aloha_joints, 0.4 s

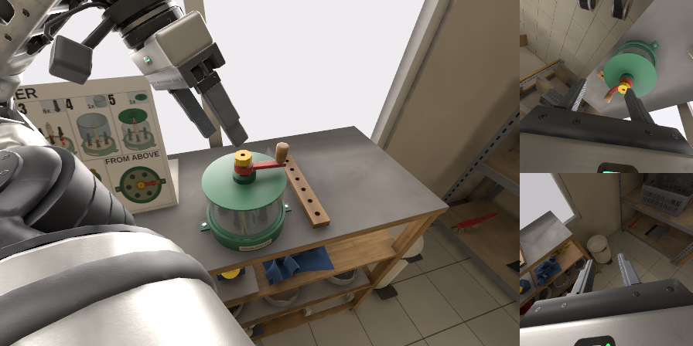R joints 17 56 24 113 -99 85 -12, 461 -376 239, 72 39 -57, 47 -88 -1, 42. L joints 98 101 -49 140 -52 96 -130, 237 280 272, 28 -30 -91, 4 95 -30, 70. Torso joints 325. Base. Head 46 42. Camera 98 60 425, 52 54 -67, 72 -69 0
[1.704, 1.755, -0.864, 2.437, -0.902, 1.671, -2.278, 0.63, 0.289, 0.973, 0.416, 1.972, -1.719, 1.482, -0.210, 0.38, 0.325, 0.000, 0.000, 0.000, 0.803, 0.732]

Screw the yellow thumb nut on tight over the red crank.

done
